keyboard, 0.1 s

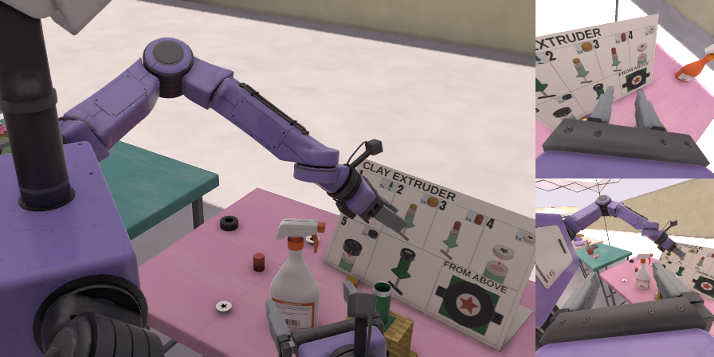R 54 508 616, -26 7 96, 96 -8 26, 94. L 243 630 1023, 76 64 14, 18 0 -98, 39. Base. Camera 875, 0 47 88, 100 0 0

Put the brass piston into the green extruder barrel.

L> a1 f13 w19 e1
